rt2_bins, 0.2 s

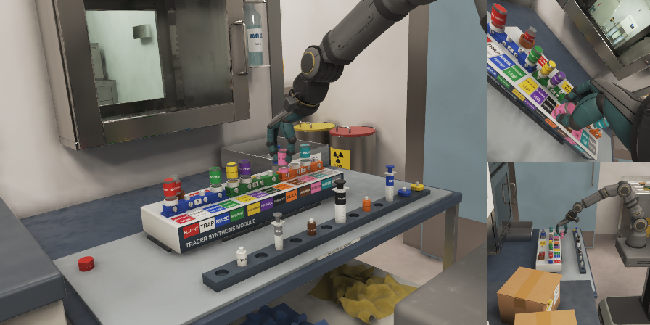R 578 -31 929, 0 0 -100, 100 -1 0, 17, tips 13 24 104, 20 52 105, 5 54 105. Base. Camera -69 567 1145, 77 -59 -25, -62 -78 -7

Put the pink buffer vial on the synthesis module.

0 150 97 128 128 128 128 248 128 128 128 128 128 128 128 128 128 128 128 128
